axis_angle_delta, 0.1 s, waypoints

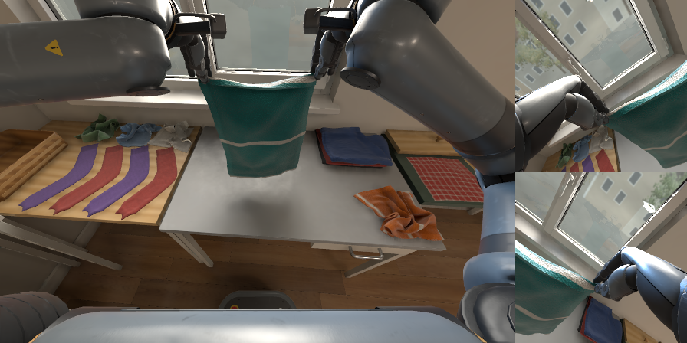R 540 -133 1225, 37 1 -93, 93 -1 37, 0, tips 16 40 123, 24 54 126, 6 46 123, -13 48 121. L 538 117 1222, 37 0 -93, -93 0 -37, 0, tips 15 -36 124, 24 -50 125, 6 -53 126, -13 -48 121. Base. Head 0 50. Camera 128 1 1372, 64 0 -77, 0 -100 0

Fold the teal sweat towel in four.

right position: -0.1 -0.1 0.0; rotation: 0.52 -0.83 0.17 0.1; thumb: 0.5 2.6 -1.2; index: -0.2 -1.8 -0.8; middle: 0.0 -0.5 -0.3; ring: 0.0 0.0 0.0
left position: 0.0 -0.1 0.1; rotation: 0.11 0.98 0.18 0.3; thumb: 0.5 -3.0 -1.3; index: -0.1 1.8 -0.8; middle: 0.0 1.0 -0.5; ring: 0.0 0.0 0.0
base: 0.0 0.0 9.4
head: -0.2 -0.3
